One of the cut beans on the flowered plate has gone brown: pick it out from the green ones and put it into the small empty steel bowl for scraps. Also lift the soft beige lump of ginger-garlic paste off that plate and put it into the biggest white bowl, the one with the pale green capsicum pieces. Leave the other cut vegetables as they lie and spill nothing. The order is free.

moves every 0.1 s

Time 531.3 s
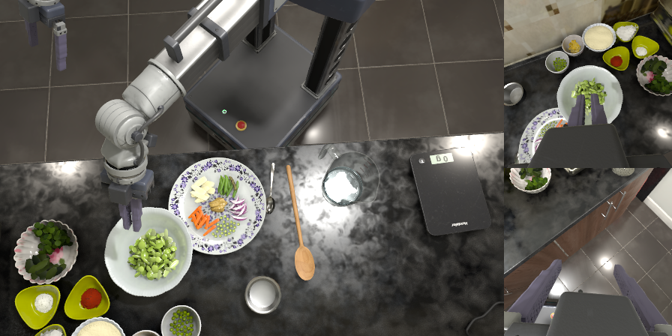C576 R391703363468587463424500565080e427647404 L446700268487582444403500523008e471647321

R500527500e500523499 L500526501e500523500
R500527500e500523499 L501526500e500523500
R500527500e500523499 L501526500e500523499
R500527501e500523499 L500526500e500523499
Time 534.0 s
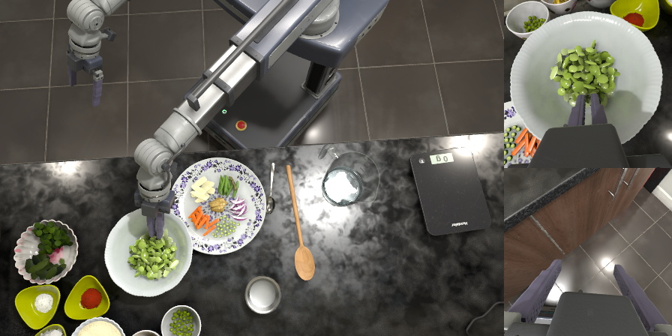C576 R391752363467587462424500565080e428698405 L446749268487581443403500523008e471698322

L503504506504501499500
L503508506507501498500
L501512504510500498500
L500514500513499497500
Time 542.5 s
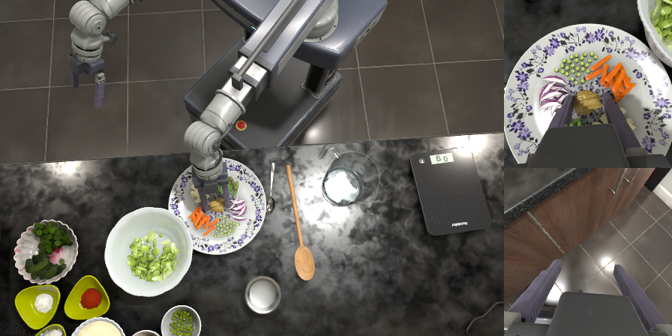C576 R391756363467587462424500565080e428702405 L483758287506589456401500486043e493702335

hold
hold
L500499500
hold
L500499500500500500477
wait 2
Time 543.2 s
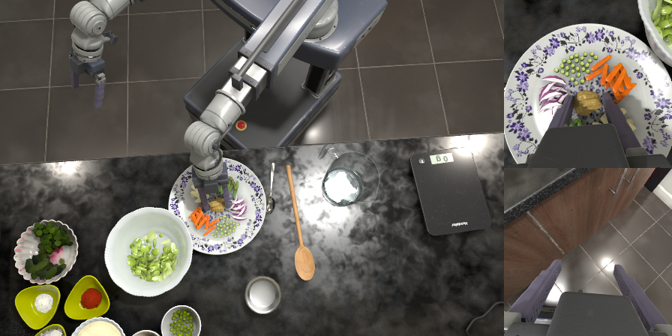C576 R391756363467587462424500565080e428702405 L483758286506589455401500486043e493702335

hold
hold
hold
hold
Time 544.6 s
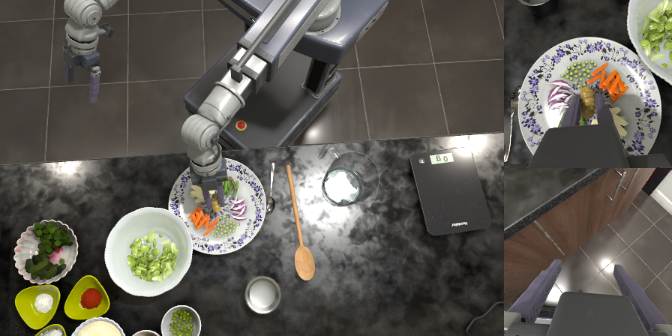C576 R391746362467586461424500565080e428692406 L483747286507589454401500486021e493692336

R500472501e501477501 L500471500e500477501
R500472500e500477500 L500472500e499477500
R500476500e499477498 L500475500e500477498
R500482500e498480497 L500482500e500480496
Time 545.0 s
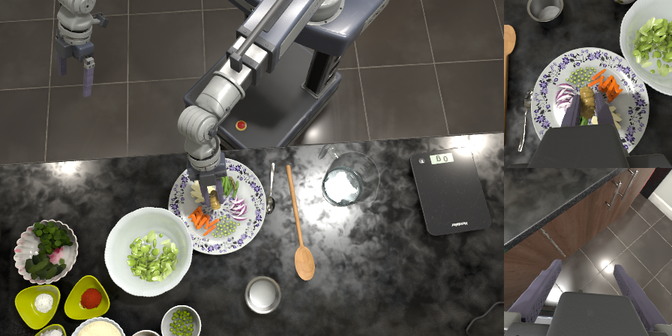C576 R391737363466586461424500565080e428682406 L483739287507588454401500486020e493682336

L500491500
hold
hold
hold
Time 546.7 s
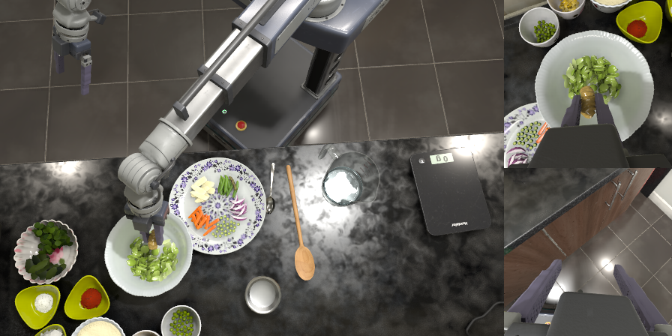C576 R391734363467587462424500565080e428679405 L448736263491590457402500520020e468679310

L495498497
hold
hold
L501499500
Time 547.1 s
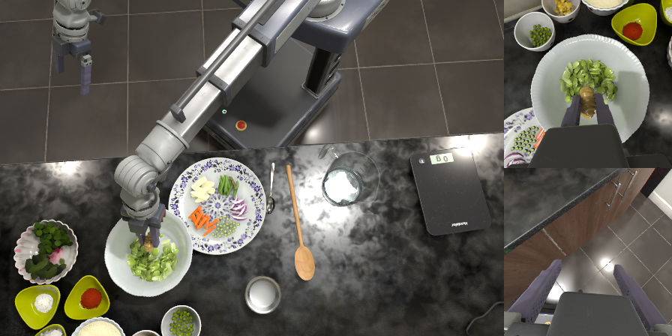C576 R391734363467587462424500565080e428679405 L446736262490590457403500523020e467679309

hold
hold
L500499500
R500504500e500504499 L500503500e500504500
R500511500e500512499 L500511500e500512500
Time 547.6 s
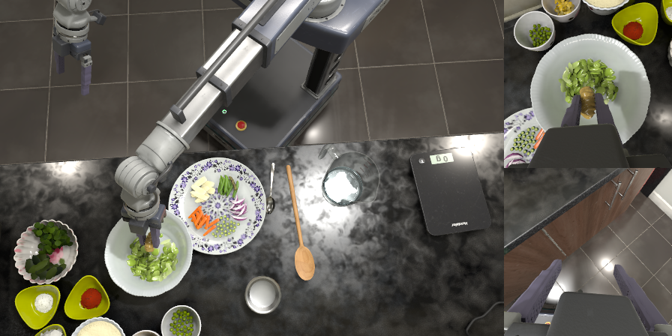C576 R391735363467587462424500565080e428680405 L446737262490590457403500522020e467680309

R500520500e499519499 L500520500e500519499
R501527500e498523498 L500527500e500523497
R501530500e497524497 L500529500e499524496
R500528500e498523497 L500528500e500523497
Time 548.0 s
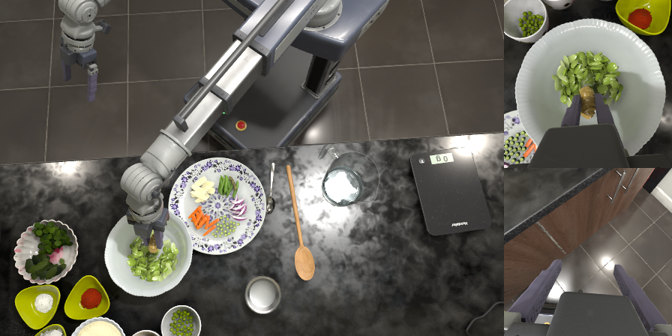C576 R391744362468587463424500565080e428689404 L446746262491590458403500522020e467689308

R500528501e499523499 L500528501e500523499
R500526501e500523500 L500526501e500523500
R500522501e502523502 L500522501e501523503
R500513500e502516502 L500513500e502516504
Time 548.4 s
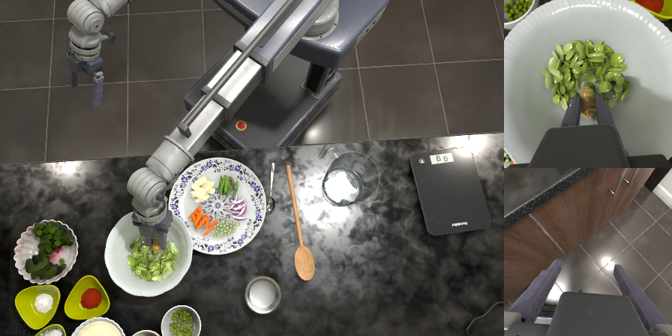C576 R391754363468587462424500565080e428699405 L446757262490590458403500522020e467699308

hold
hold
hold
hold
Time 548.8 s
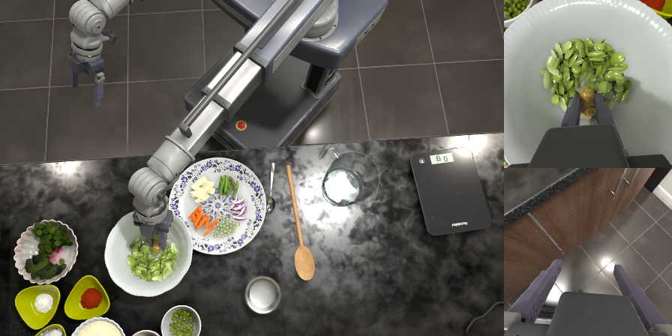C576 R391755363467587462424500565080e428700405 L446757262490590457403500522020e467700309

hold
hold
hold
hold
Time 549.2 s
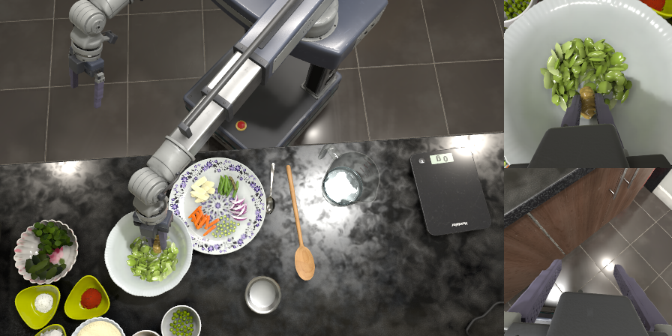C576 R391755363467587462424500565080e428700405 L446757262490590457403500522020e467700309

L500499501500500500511
hold
hold
hold
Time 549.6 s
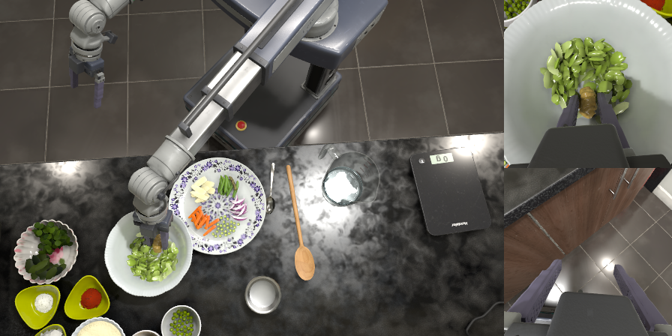C576 R391755362467587462424500565080e428700405 L446757262490590457403500522031e467700309

hold
hold
hold
hold
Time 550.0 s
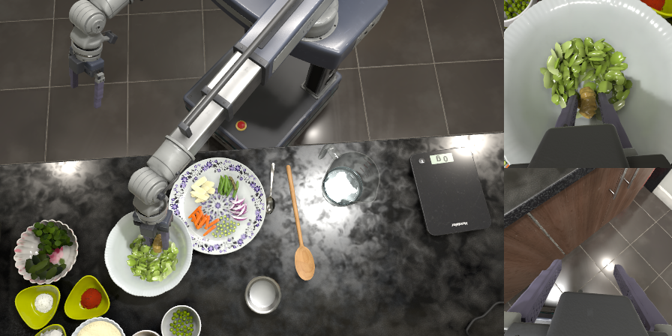C576 R391755362467587462424500565080e428700405 L446757262490590457403500522031e467700309

hold
hold
hold
R500497500 L500497500
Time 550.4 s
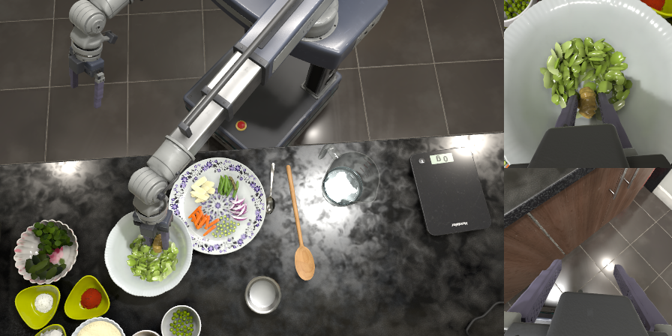C576 R391755362467587462424500565080e428700405 L446757262490590457403500522031e467700309

R500491500e500491500 L500491500e501491499
R500482501e500484500 L501482500e501484500
R500474501e502478502 L501474500e501478502
R501469500e503476503 L500469500e502476504
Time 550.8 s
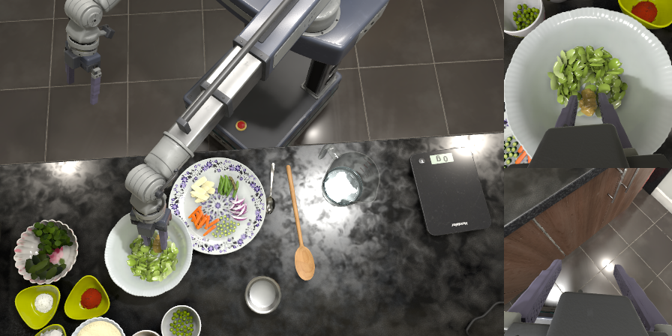C576 R391747363467586461424500565080e428695405 L446750262490590457403500522031e468695309

R501470500e502477502 L500469500e501477504
R500471500e501477501 L500471501e501477502
R500472500e500477500 L500471501e501477501
R500475500e499477499 L500474500e500477499
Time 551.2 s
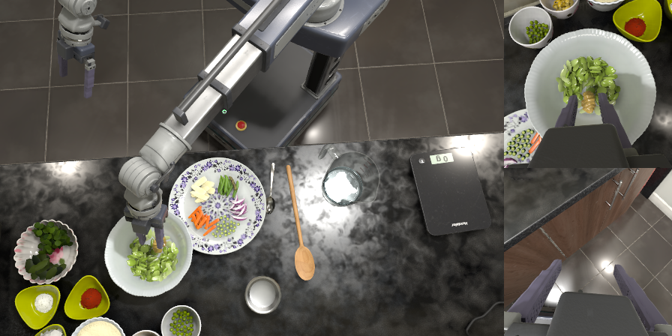C576 R391738362466586461424500565080e429685406 L446740262490589456403500522031e468685310

R500481501e497479497 L500480500e499479496
hold
hold
hold
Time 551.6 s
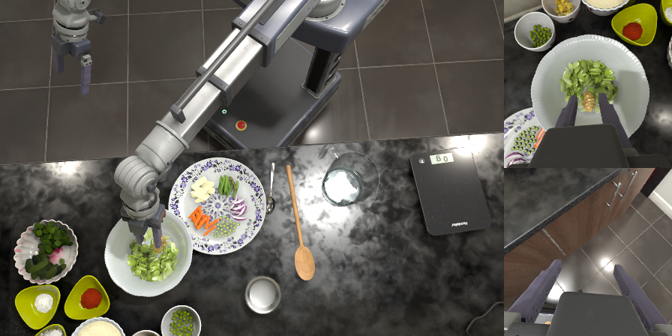C576 R391734363467587462424500565080e428679405 L446736262490590457403500522031e467679309

hold
hold
L506498505500498500482
L515498511500495500500
L529498521499490500500
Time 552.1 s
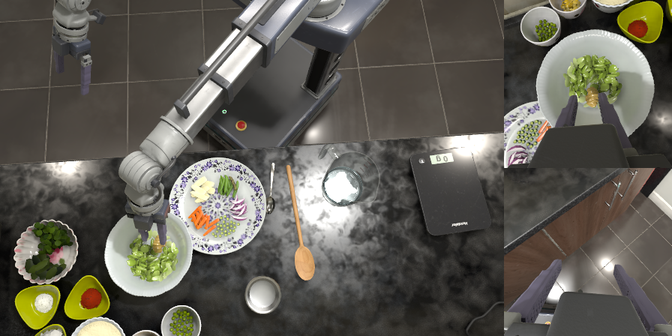C576 R391734363467587462424500565080e428679405 L450736265492590456402500518031e469679311

L539497529498485501500
L545497534498483500500
L547497534498482500500
R500499500 L547497534499482500500
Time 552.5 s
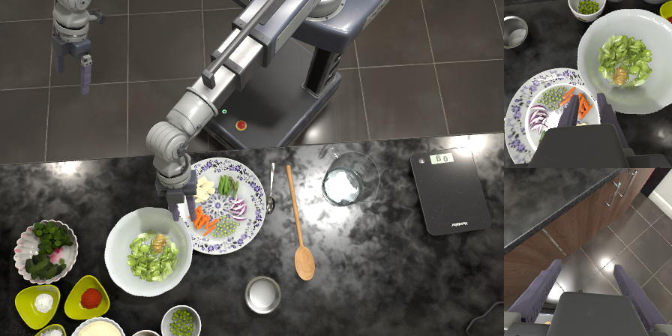C576 R391734363467587462424500565080e428679405 L469735278502588453400499494023e481679326

L547497534499482500500
L546497534499482499500
L545497533498483499500
L538497528499485499500
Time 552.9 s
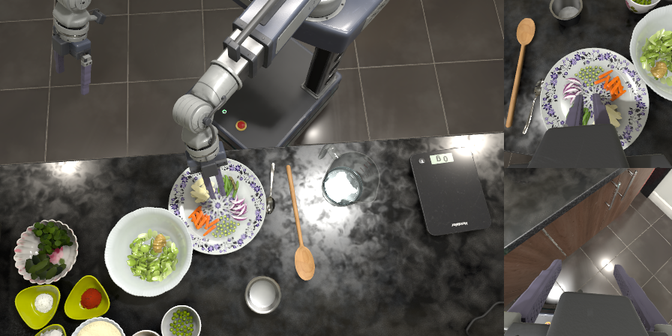C576 R391734363467586462424500565080e428679405 L487734292514587453405499470013e492679340

L531498523499488499500
L520499514500492499500
L512499508500495499500
L505499503
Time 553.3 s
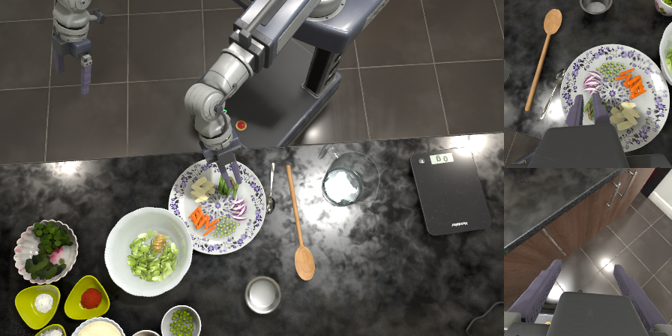C576 R391734363467586462424500565080e428679405 L495734297520587454409500459013e497679346

hold
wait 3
R500501500 L500501500
R500507500e500507499 L500507500e500507499
R500515500e500516499 L500515500e500516499
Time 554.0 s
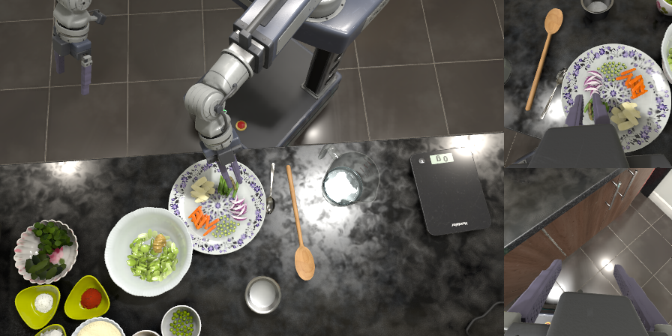C576 R391735363467587462424500565080e428680405 L495735297520587454409500460013e497680346

R500523500e499521498 L500523500e500521498
R500529500e497524496 L500529500e501524496
R500530500e497524496 L500530500e501524496
R500529500e498523497 L500528500e500523497
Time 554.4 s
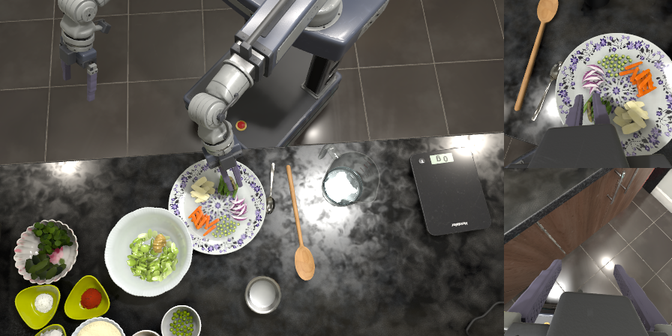C576 R391745363468587463424500565080e427690404 L495745297520588456409500460013e498690345

R500527500e500523499 L500527500e500523499
R500526500e500523500 L500526500e500523499
R500523500e502523502 L500523500e499523501
R500516500e503518503 L500516500e499518503
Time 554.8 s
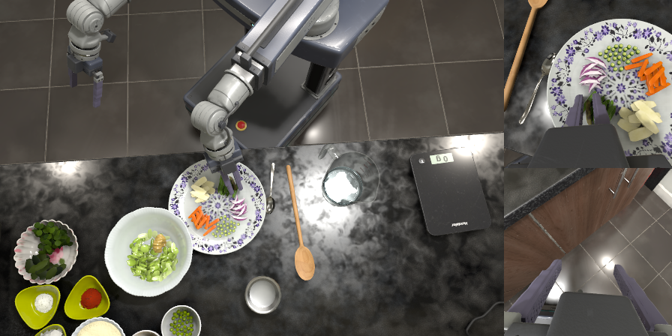C576 R391755362468587463424500565080e428700405 L495755297520587455409500460013e497700345

hold
hold
hold
R500499500
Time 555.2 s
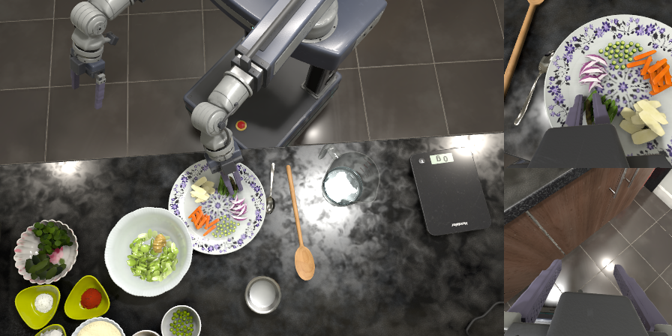C576 R391756363467586462424500565080e428702405 L495756297521586454409500459013e497702346

hold
hold
L500500500500500500497
L500500500500500500496
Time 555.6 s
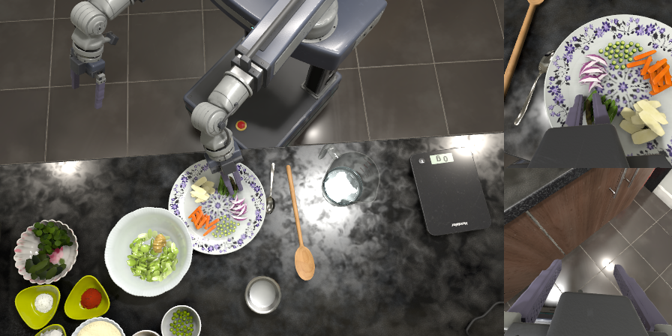C576 R391756363467586462424500565080e428702405 L495756297521587454409500459013e497702346

hold
hold
hold
L499500500500500501497
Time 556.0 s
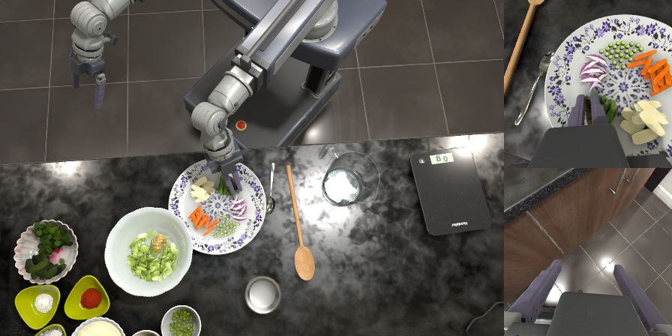C576 R391756363467586462424500565080e428702405 L495756297521586454409501459009e497702346

hold
hold
L499500500501500500500
hold
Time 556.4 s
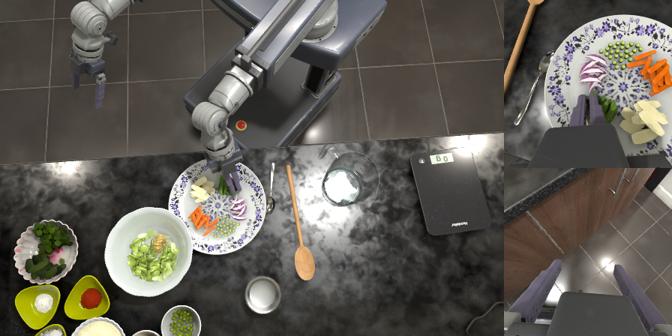C576 R391756363467586462424500565080e428702405 L495756297520587454409500459005e497702346

L499500500501500500509
hold
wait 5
R500498500 L500498500
R500492500e500492499 L500492500e501492500
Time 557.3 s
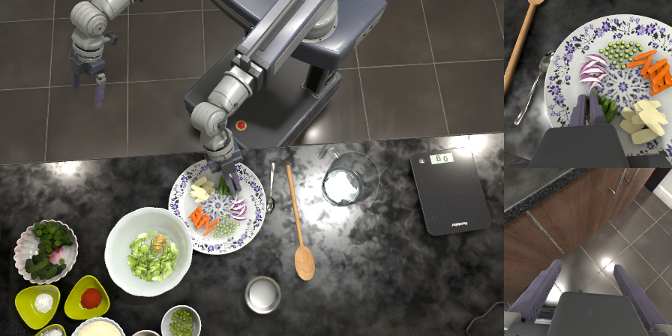C576 R391756363467586462424500565080e428702405 L495756297521587455409501459005e497702346

R500484500e500484499 L500483500e500484500
R500476500e501479500 L500476500500500500509e500479501
R500474500e501476501 L500473500e500476501
R500476500e500477499 L500476500e500477500
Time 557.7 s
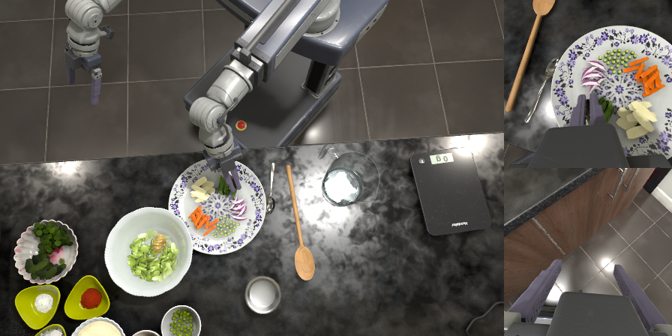C576 R391748363467586462424500565080e428694405 L495748297521587455409501459005e497694346

R500483500e500483499 L500483500e500483500
L500492500
hold
hold
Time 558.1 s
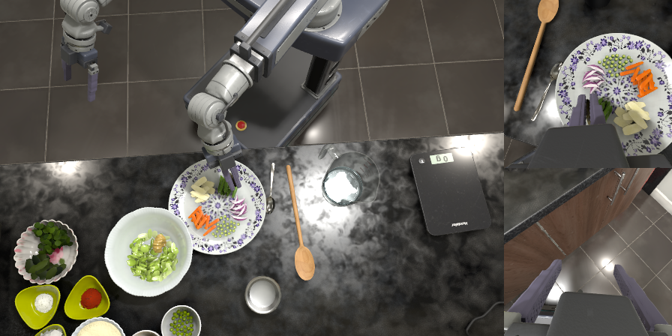C576 R391744363467587462424500565080e428690405 L495744297521587455409501459005e497690346

hold
L501499493500501500500
L504499483499502501500
L508499467499504501500
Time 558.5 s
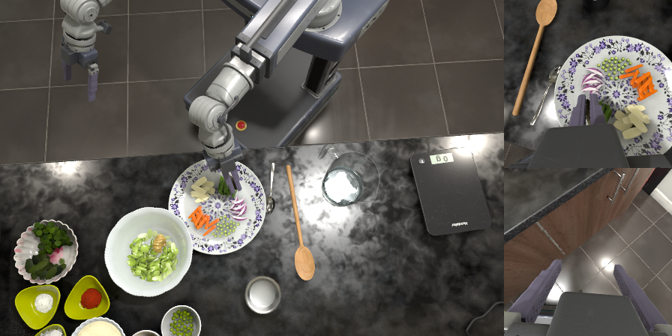C576 R391744363467587462424500565080e428690405 L496744294520587454408500461005e498690343

L512499454499506500500
L514498447499508499500
L514498445499508499500
L514498446499508500500
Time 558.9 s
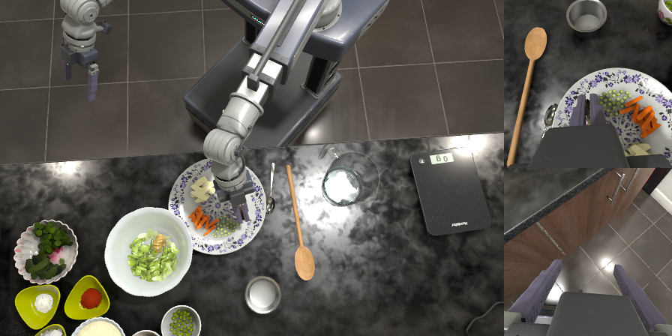C576 R391744363467587462424500565080e428690405 L500744277516586452405500469005e503690326

L514498446499507500500
L514498446499507500500
L513498446499508500500
L514498446499508500500
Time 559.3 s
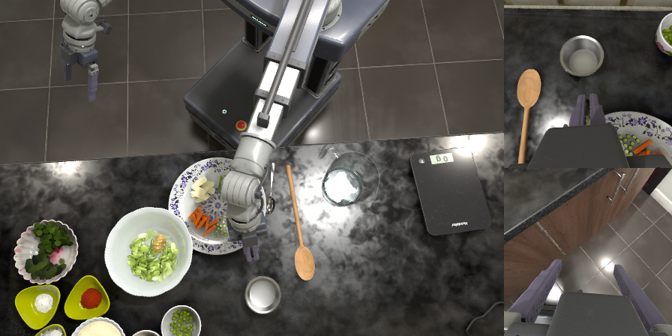C576 R391744363467587462424500565080e428690405 L506744254510586450402500479005e509690306

L514498448499507500500
L511498455499506500500
L509498464499505499500
L506498476
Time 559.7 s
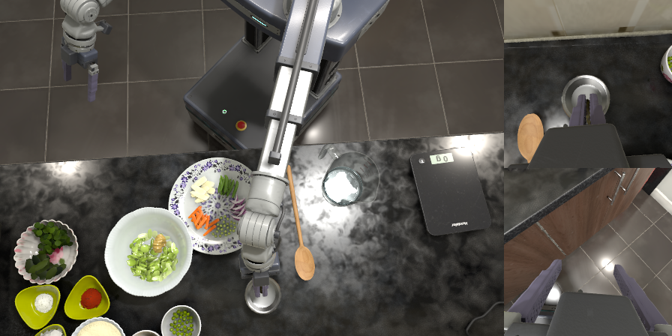C576 R391744363467587462424500565080e428690405 L511744234505586449401499489005e514690289

L504499486500502500500
L501499495
L500499499
hold
hold
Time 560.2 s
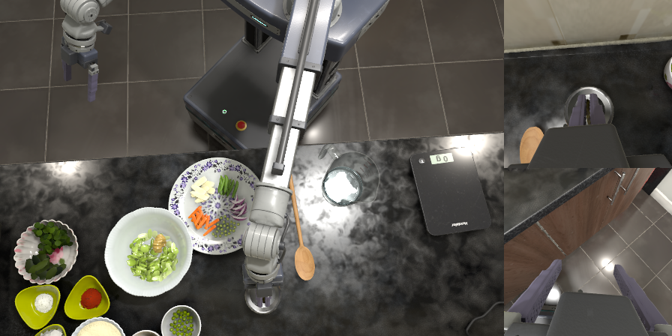C576 R391744363467587462424500565080e428690405 L512744228504586449400500491005e515690285

R500502500 L500501500
R500508500e500509499 L500508500e500509500
R500517500e500517499 L500517500e500517500
R500524501e499522499 L500523501e500522499
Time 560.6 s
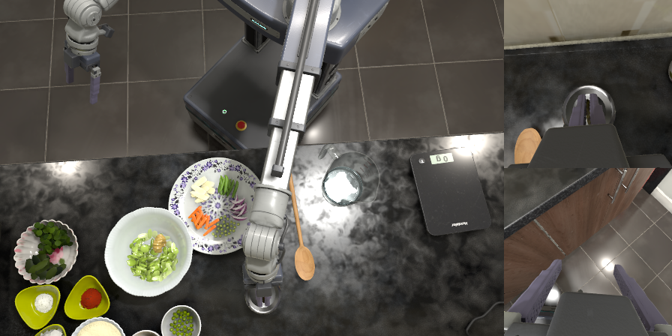C576 R391749362467587462424500565080e428693405 L512748228504586449400500491005e515693285

R500526501e499524499 L500525501e500524499
R500523501e500523500 L500522501e500523501
R500516500e500517500 L500515500e500517501
L500506500
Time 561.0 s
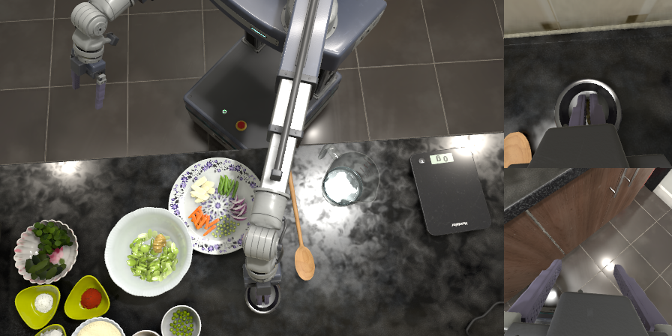C576 R391757362467587462424500565080e428703405 L512757228504586448400500491005e515703285

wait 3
L500499501500500500510
L500499501500500500509
hold
L500499500
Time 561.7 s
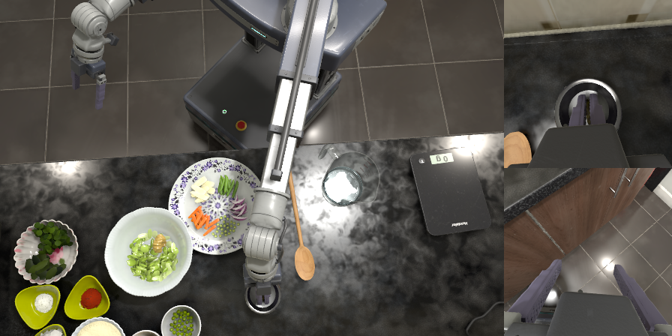C576 R391757362467587462424500565080e428703405 L512757228504586449400500491005e515703285

hold
hold
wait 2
L500498500
R499494501e500495500 L500494500e500495500
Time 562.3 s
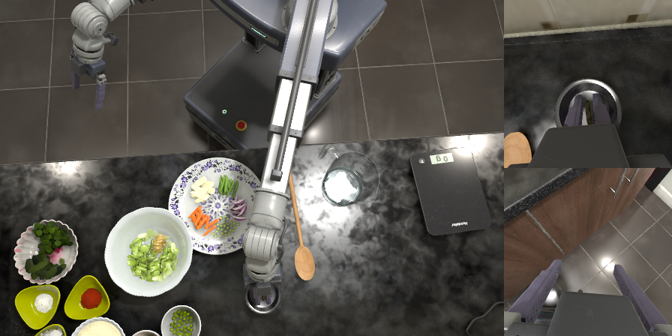C576 R391757362467587462424500565080e428703405 L512756228504586449400500491014e515703285

R499487501e500487500 L500486500e500487500
R500478500e501481500 L500477501e500481502
R500472500e502477501 L500471501e500477504
R500469500e503476503 L499468501e499476504
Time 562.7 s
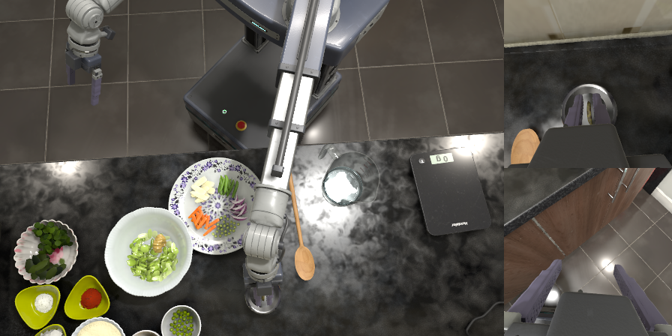C576 R391748362467586461424500565080e428696405 L512748228504585448400500491014e515696285

R500470501e502476502 L499470500e499476503
R500472501e501477501 L500472500e500477501
R500472500e500477500 L500472500e500477501
R500472500e500477500 L500471500e500477502
